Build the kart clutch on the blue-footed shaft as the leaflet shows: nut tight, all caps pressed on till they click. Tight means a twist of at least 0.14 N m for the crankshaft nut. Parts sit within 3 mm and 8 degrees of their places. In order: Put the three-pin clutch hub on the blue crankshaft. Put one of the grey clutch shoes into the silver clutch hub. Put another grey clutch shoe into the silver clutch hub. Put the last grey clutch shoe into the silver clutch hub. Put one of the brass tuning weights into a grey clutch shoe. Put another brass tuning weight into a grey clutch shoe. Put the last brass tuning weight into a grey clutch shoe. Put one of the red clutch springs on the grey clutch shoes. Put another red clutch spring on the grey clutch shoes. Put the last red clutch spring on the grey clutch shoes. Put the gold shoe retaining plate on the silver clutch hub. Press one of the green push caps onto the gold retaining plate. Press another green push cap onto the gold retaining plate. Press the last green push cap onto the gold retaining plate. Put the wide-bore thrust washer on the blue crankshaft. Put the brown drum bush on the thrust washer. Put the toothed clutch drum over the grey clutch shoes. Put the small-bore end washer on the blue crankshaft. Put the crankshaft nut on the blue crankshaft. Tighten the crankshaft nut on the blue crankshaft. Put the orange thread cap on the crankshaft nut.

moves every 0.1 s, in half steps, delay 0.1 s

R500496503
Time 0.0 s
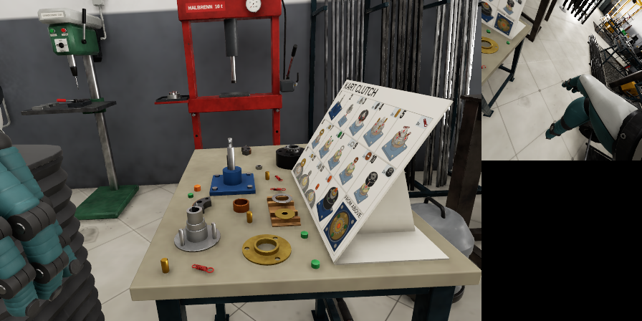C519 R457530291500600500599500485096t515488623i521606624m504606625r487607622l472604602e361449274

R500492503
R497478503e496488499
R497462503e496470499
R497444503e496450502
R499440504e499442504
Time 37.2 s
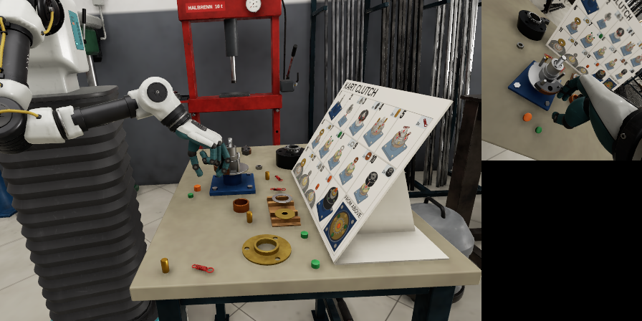C519 R478567427500600500600500503033t515522624i523570625m506571626r490540566l479539560e376529405

hold
hold
R494486492t500496500i502507500m500504500
R487470484i502508500
R489442483t500497500i500505500
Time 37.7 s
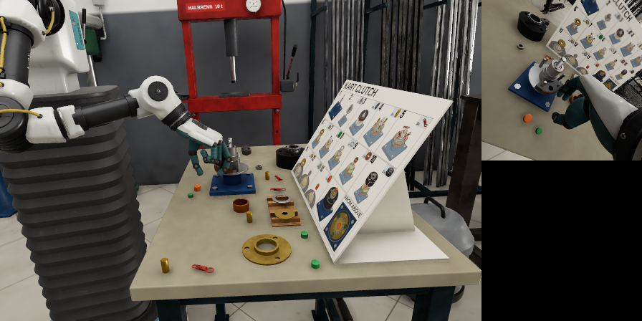C519 R477565425500600500600500503040t515520624i525576626m506574626r490540566l479539560e376525400

R494420492i499500500
R503400503500502500500i499498500
R511394515500504500500
R523418525500506500500
R531448534500506500500
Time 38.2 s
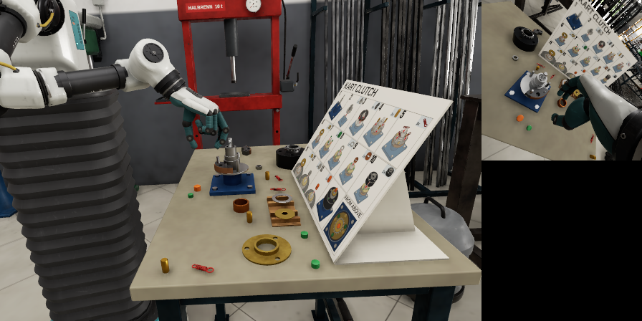C519 R478544425501600500600499501041t515519624i524575626m506575626r490540566l479539560e383507386

R536470541500506500500
R533468538499504502500
R527464533499504502500
R516470519
hold
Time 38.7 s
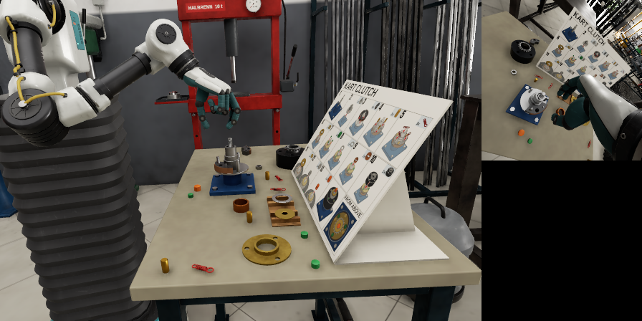C519 R485537433500600500600500497041t515519624i524575626m506575626r490540566l479539560e394526407

R499494502
hold
hold
B501502501
B503510507
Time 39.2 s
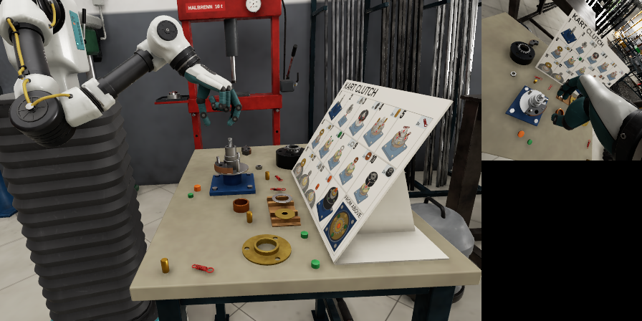C519 R485537433500600500600500498041t515519624i524575626m506575626r490540566l479539560e394526408

B507523516
B511538526
B514550533
B516557538
B517560540
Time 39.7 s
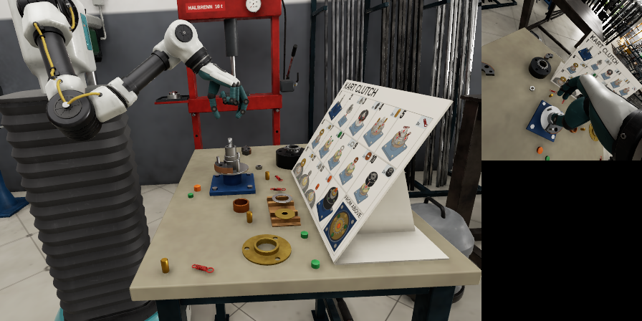C519 R491536467500600500600500507041t515519624i524575626m506575626r490540566l479539560e403527435

B516556539
R501500493 B514549534
B511537526
B507524516
hold
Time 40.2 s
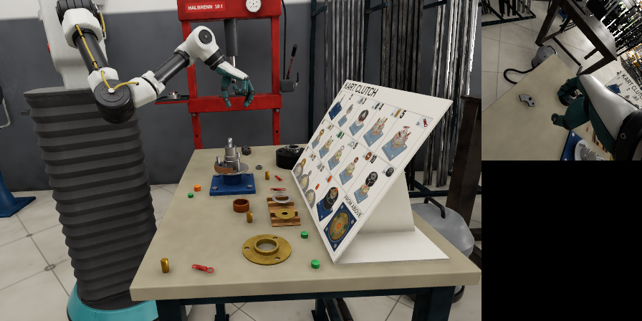C519 R494536506500600499598500518041t515519624i524575626m506575626r490540566l479539560e411525461

hold
hold
hold
hold
hold
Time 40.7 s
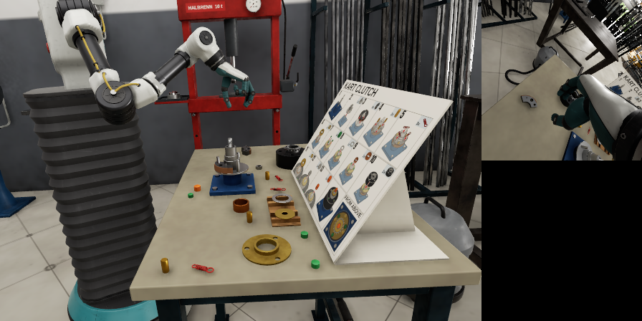C519 R494537505500600500598500518041t515519624i524575626m506575626r490540566l479539560e411526462

hold
hold
hold
hold
hold
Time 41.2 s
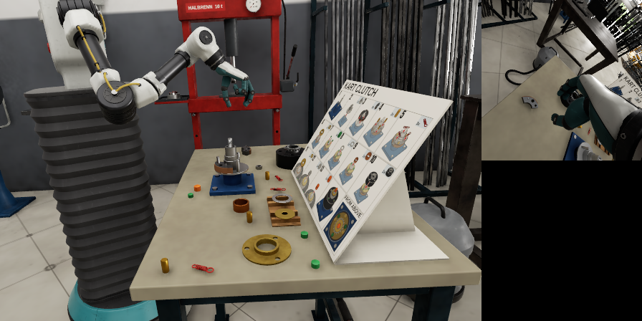C519 R494537505500600500598500518041t515519624i524575626m506575626r490540566l479539560e411526462

R504518511
R509542521500502500500
R514568530500504500500
R516580534498506499500
R519592537498506499500
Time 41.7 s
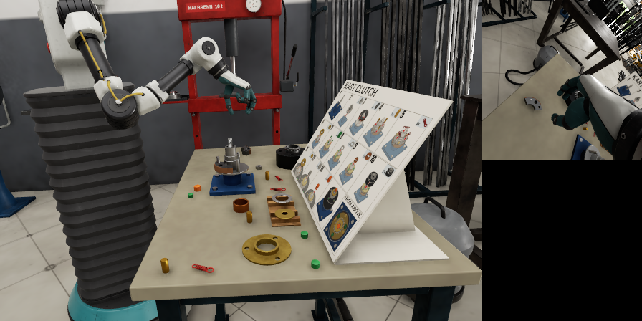C519 R497548509500600500599500516041t515519624i524575626m506575626r490540566l479539560e408535475

R519594537498506499500
R517590535500504500500
R514578530500504500500
R510560519
R504544511
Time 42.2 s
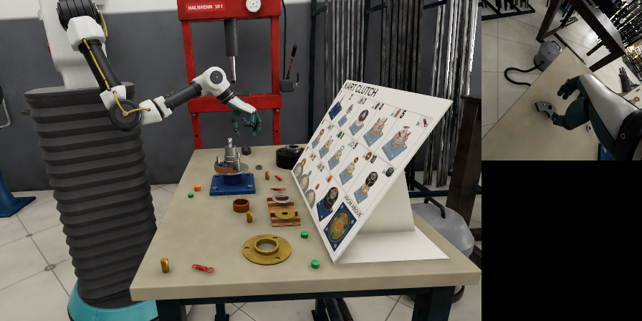C519 R501568516499600500599501512041t515519624i524575626m506575626r490540566l479539560e403541491

R499524504
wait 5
R500496500
hold
hold
hold
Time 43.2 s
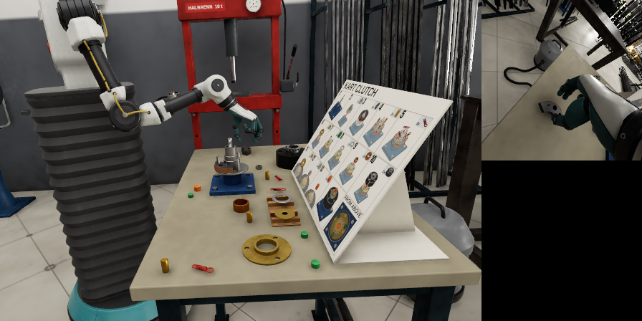C519 R501572517500600500599500512041t515519624i524575626m506575626r490540566l479539560e403541492

R498516499
R498536499
R496548499
R497538500
R499522502
R499508502
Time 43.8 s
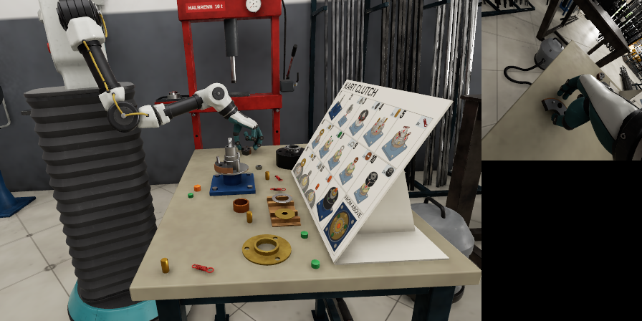C519 R501580516499600500599501512041t515519624i524575626m506575626r490540566l479539560e401542492

hold
hold
Rt500505500i500494500m500494500
hold
Rt500505500i500494500m500494500
Rt500504500i500494500m500494500
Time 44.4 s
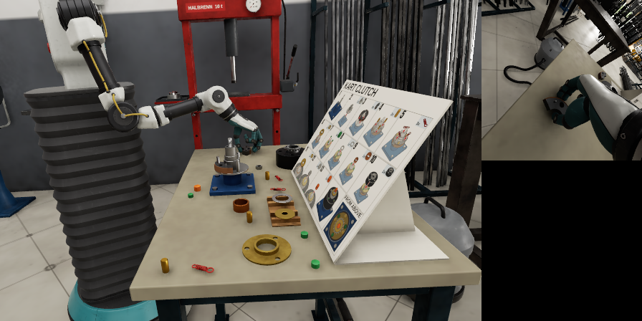C519 R501581516500600500599500512032t515523624i524570626m506570626r490540566l479539560e401542493

Rt500504500i500494500m500494500
Rt500504500i500494500m500494500
Rt500504500i500494500m500494500
Rt500501499i499498499m500499499
Rt501512497i499494498m500495497r500501498l500500499
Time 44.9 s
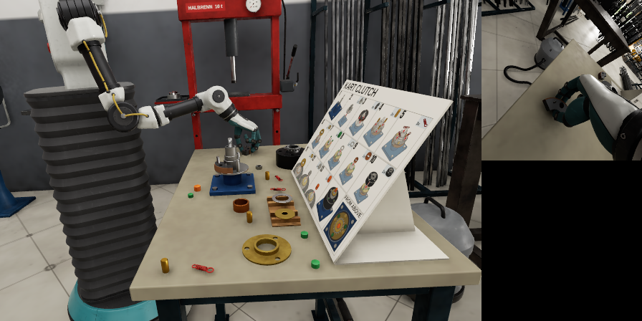C519 R501581516500600500599500512021t515526625i524563626m506562626r490540566l479539560e401542493

Rt502524492i498490496m500490495r500500497l500500497
Rt503531488i498485494m499486493r500500497
Rr500500497l501500497
Rt503530489i497485495m499485494r500500497
Rr500500497l501501498
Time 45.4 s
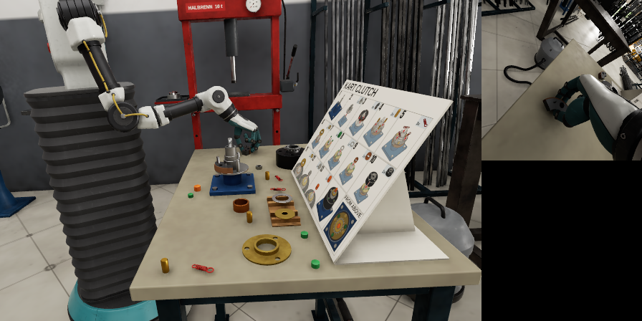C519 R501581516500600500599500512018t515529624i524562625m506562625r490540562l479539556e401542493

R499492502r500500497l500500498
R499472502
R500448497i498484494m500485493r500501497l500500498
R501422480500508497500
R501410456500516500500
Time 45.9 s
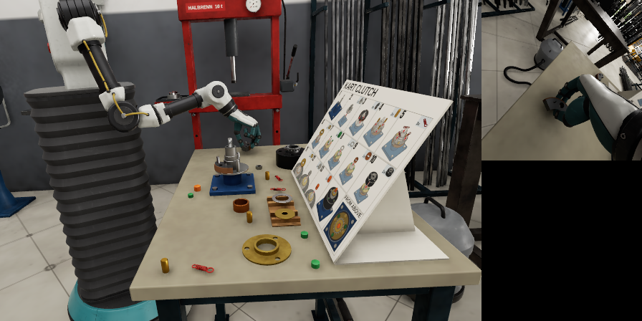C519 R502573515500600500599500511018t515529624i524562625m507562625r490541558l479540553e402541491

R503398429500524500500r500501499l500501498
R503396413500528500500
R503394406500532500500
R503396403500534500500r499501499l500501499
R503400398499536502500
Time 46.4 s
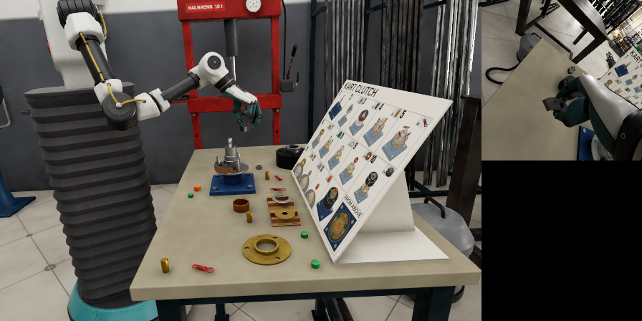C519 R503547492501600500599499484018t515529624i524562625m507562625r490542556l478541551e409531468

R502414389499540502500
R501436378499552502500
R500458369500566500500
R500478364500574500500
R501490365500574500500
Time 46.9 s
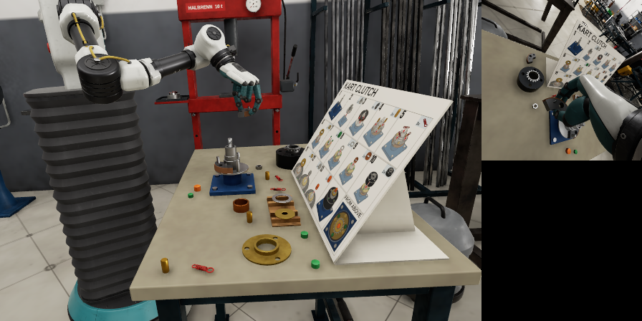C519 R503537465500600500583500445018t515529624i524562625m507562625r490542556l478542551e411502439

R500500369500574500500
R498508375498576499500
R495530394498574499500
R492552417499572502500
R488566446499562502500
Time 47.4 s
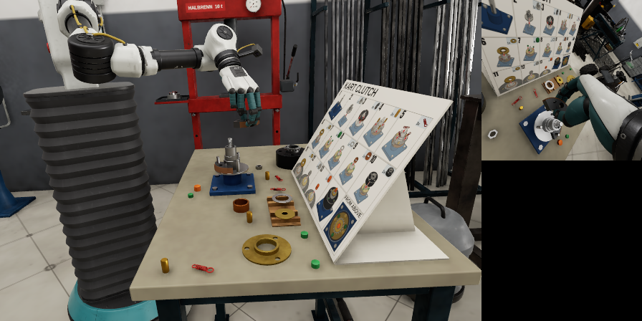C519 R502542437500600501536500407018t515529624i524562625m507562625r490542556l478542551e413502440

R490568465499550502500
R493562484497530500500
R495552496
R496530505
hold
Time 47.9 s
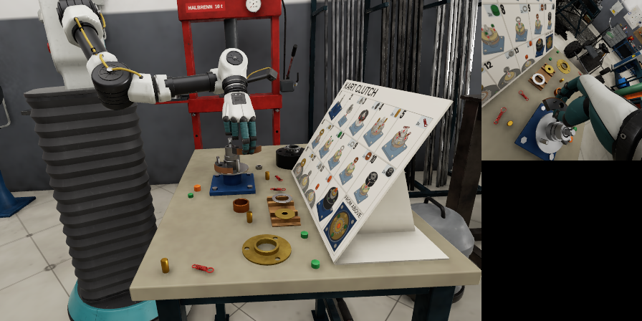C519 R501556432500600500514500401018t515529624i524562625m507562625r490542556l478542551e416514452

R497498503500500500500
hold
hold
R499502504503500497500
R497508503505498494500
R497512503
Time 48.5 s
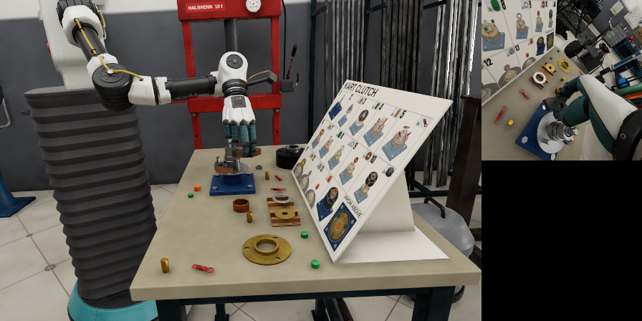C519 R501557432501600501513501401018t515529624i524562625m507562625r490542556l478542551e415514451

R497510500
hold
Rt504530488r500501500
hold
hold
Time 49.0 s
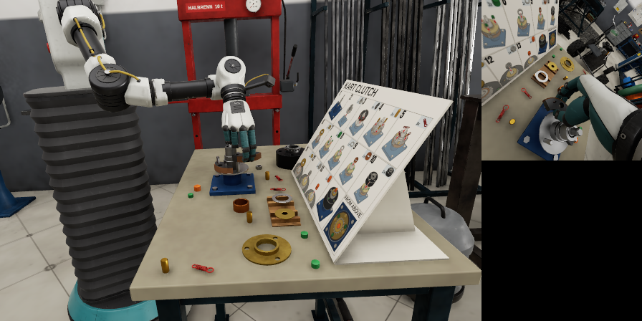C519 R501560432502600502514502401018t515529624i524562625m507562625r490543556l478542551e414515451

R497502497500522500500
R495508493500542500500
R495512493500554500500
R495512496500548500500
R497514497500532500500
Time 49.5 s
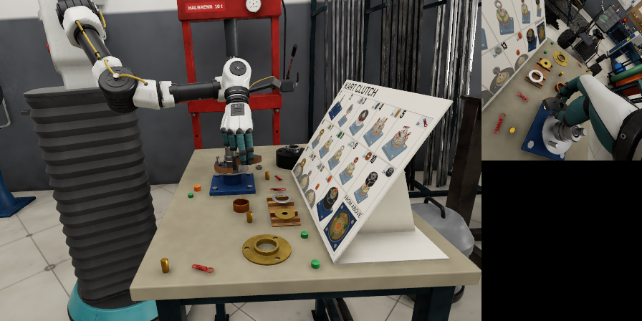C519 R500562430503600502489502401018t516529624i524562625m507562625r490543556l478542551e421517460

R497516500498510499500
R499516507498480499500
R501514511500456500500
R501510511500448500500t505529488i498485494m498484492
R501506511500454500500
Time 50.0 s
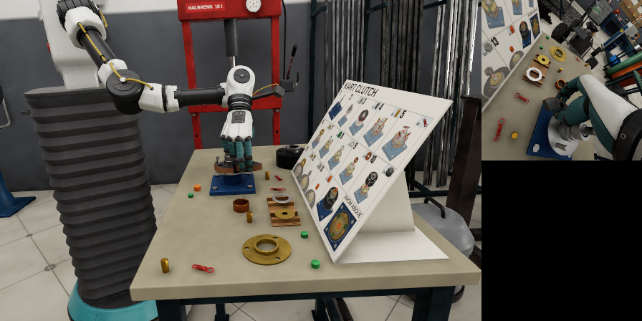C519 R501566431502600502497502400018t515529624i524562625m507562625r490543556l478542551e417519458

R501500508500472500500
R498496506500488500500
hold
hold
hold
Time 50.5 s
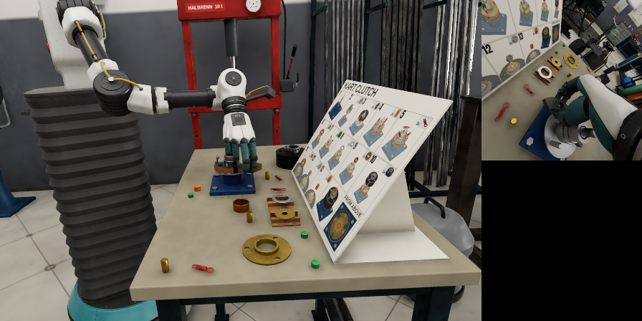C519 R501567432502600502515501401018t516529624i525562625m506562625r490543556l478542551e414519455

R497498503t502515496i498492498m499492497
Rt501500500i500499500m500499500
Rt500498500i500502500m500502500
Rt500496500i500504500m500504500
Rt500494499i500508499m500508499r500499502l500499501
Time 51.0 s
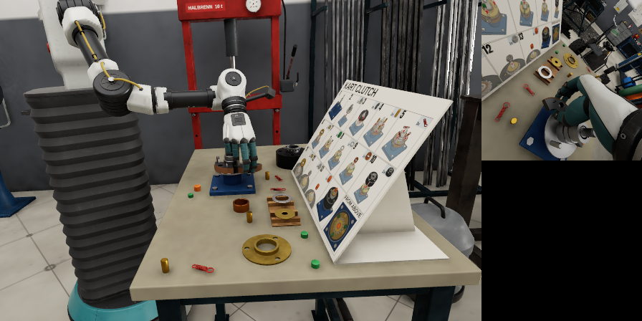C519 R501567432502600502514501401023t516527624i526564626m506564626r490543556l478542551e414519455

Rt499495500i499507499m500508499r500500504l501498505
Rt499498500i499504500m500504500r500499504l500499504
Rr500497504l501498504
R500484500r500498504l501499504
R500462500i499499500m500499500r500499505l501499504
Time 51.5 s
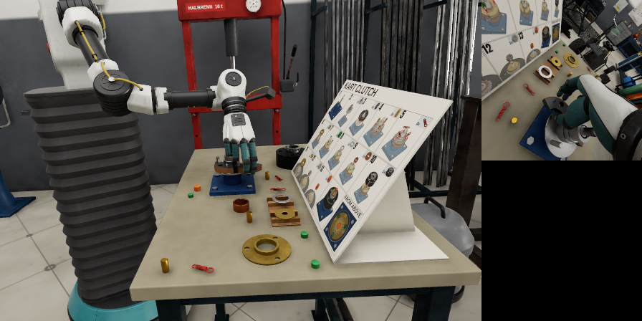C519 R501567432502600502514502401034t515522624i524572625m506572625r490540562l478539556e414519455

R511454491500494500500
R529466478499484502500
R547486466497476503500
R554500461496474502500
R544514469496478502500
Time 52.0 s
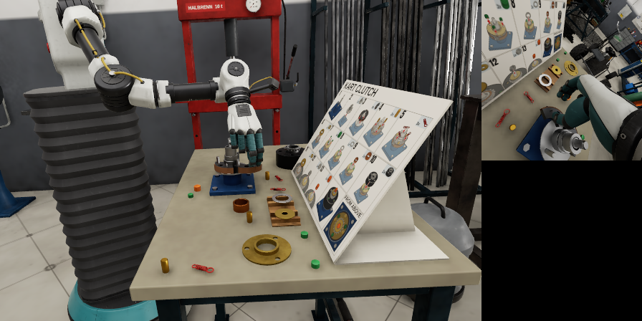C519 R507561427500600501524501403033t515522624i524571625m506571625r490540566l479539559e419515455

R523534485497486500500
R506536508498484499500
R502524528498474499500
R503504539498460499500
R504498545500454500500t499500501
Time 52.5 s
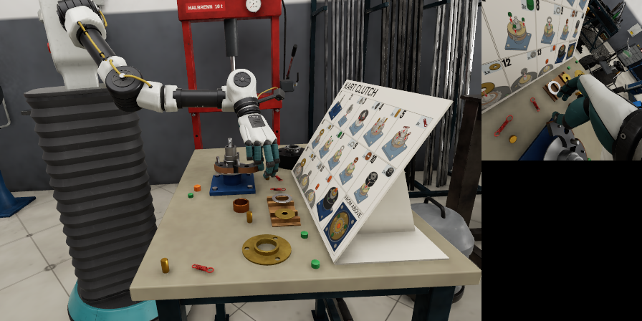C519 R512568428500600500545500411033t516523624i524571625m506571625r490540566l479539559e419517458

R501496545500450500500
R497498547501448498500
R489496541501450498500t500499500
R480496530500456500500
R473496522500464500500
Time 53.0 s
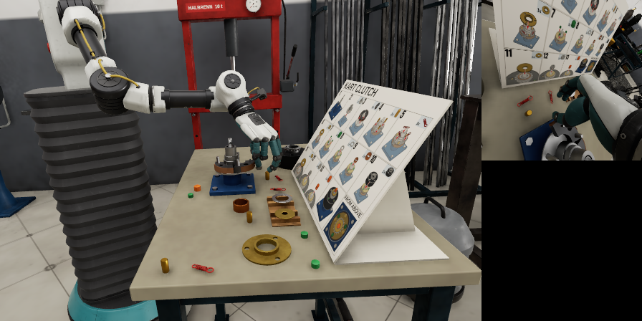C519 R512568437500600500574500433032t516524625i524571625m506571625r490540566l479539559e411515449

R470498517502470501500
R473498514502478501500t496493501
Rt494488502
Rt492483502
Rt491479503
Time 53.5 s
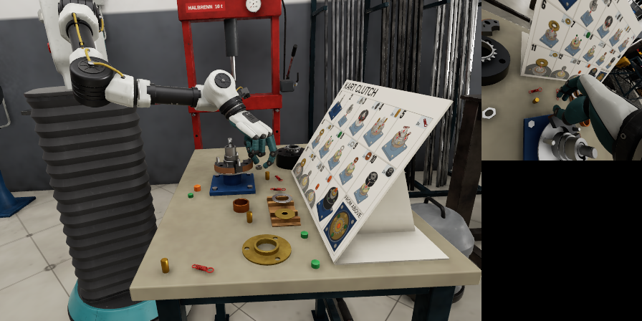C519 R509567440500600500586499448020t520536622i524571625m506571625r490540566l479539559e406509442

Rt491476503
R487504497500500500500t490474503
R483504496500490500500t489471502
R481500497500480500500t492479500
hold
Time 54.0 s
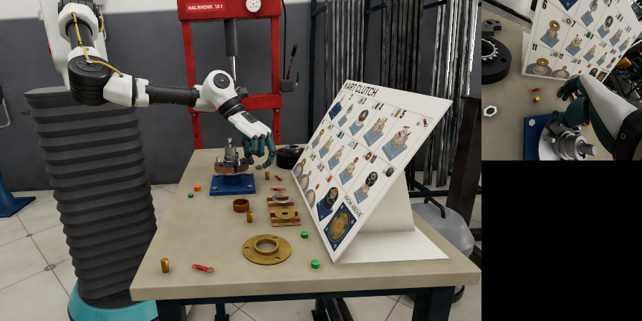C519 R508567441501600500589499454030t518526624i524571625m506571625r490540566l479539559e405506439

R483502496500492503500
Rt488477499
Rt487477499
Rt486476499
R494500495t485470498i500504500m500504500
